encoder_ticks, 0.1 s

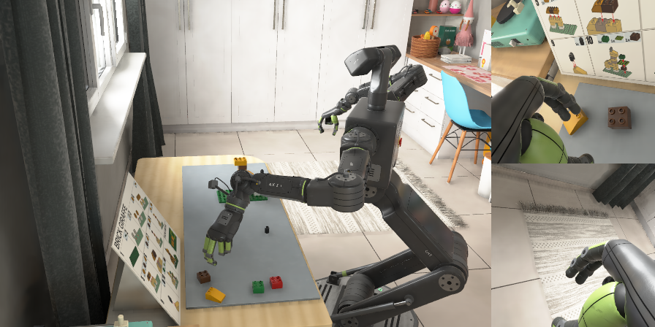R joints 52 119 -78 114 88 -27 17, 300 -556 91, 0 2 -100, 97 -24 0, 50, tips 15 14 124, 24 79 125, 6 79 126, -10 40 66, -21 39 60. L joints 87 100 -93 104 52 -81 87, 332 630 101, -1 0 -100, -22 -98 0, 49, tips 14 -14 124, 24 -79 125, 6 -79 125, -10 -40 66, -21 -39 59. Torso joints 304. Base. Camera -180 1697 911, 34 -85 -40, -92 -38 1
2638,3402,1165,3344,3054,1739,2238,50,15,14,124,24,79,125,6,79,126,-10,40,66,-21,39,60,3033,3182,992,3235,2639,1129,3038,49,14,-14,124,24,-79,125,6,-79,125,-10,-40,66,-21,-39,59,304,0,0,2048

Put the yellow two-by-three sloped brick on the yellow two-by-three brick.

2638,3403,1167,3344,3055,1738,2238,49,15,15,124,24,79,125,6,79,126,-10,40,66,-21,39,60,3013,3164,971,3153,2638,1141,3087,49,14,-14,124,24,-79,125,6,-79,125,-10,-40,66,-21,-39,59,303,0,0,2048
